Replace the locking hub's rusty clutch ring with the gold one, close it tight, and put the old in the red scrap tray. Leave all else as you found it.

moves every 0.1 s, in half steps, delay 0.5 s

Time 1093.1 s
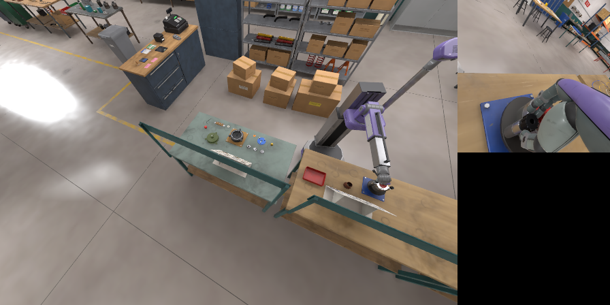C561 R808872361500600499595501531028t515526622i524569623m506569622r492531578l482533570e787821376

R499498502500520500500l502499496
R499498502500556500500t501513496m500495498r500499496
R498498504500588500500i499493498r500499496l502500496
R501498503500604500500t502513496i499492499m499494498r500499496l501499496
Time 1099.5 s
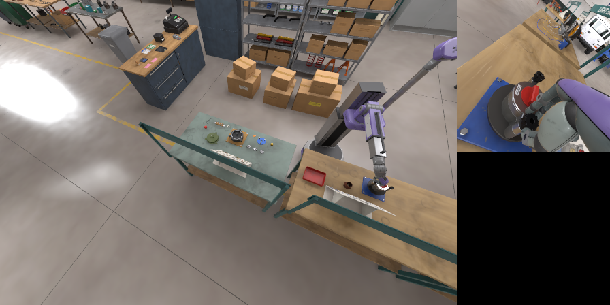C561 R807872361500600501575501433020t515529622i525564623m506565622r492529569l484531559e789821398

R499498502498616504500
R499498502501614503500
R499498502501616503500
R499498502503616504500
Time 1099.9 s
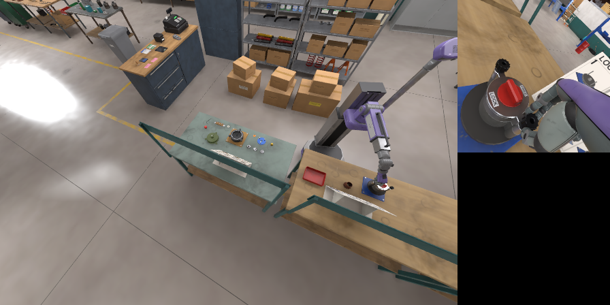C561 R807872361501600501502501400020t515529622i525564623m506564622r492529566l483531557e804821412

R499498502503616504500
R499498502503616504500
R499498502502616501500
R499498502502612501500t501510498i499494499m500496499
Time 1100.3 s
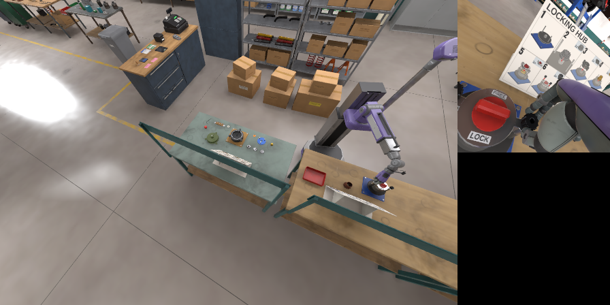C561 R808872361502600500427501431020t515529622i525564623m506565623r492528565l483531556e822821410

R499498502504604500500t501500500i499500500m500501500r500500501
R499498502504576500500t500499500i500501500r500500501
Ri500501500r500500499
R499498502503486499500t500499500i500501500m500500499r500500499
